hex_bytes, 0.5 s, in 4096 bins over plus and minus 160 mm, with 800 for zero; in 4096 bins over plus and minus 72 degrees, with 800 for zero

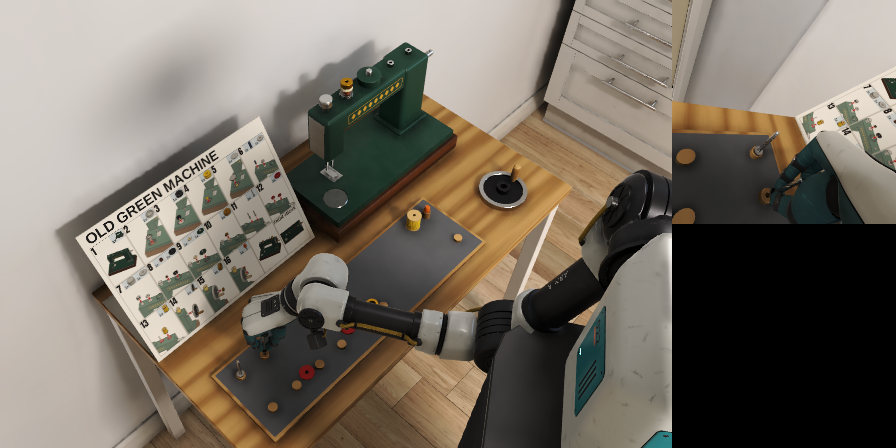R -132 1172 606, -7 100 -1, -99 -7 -9, 0, tips 15 38 124, 16 55 126, 6 44 67, -10 40 59, -21 40 53. Base. Camera 1222, 0 80 61, 100 0 0

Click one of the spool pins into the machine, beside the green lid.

43E8585377FD7E092EFFF8008008008008008008008008007F58147EE800800800800800800
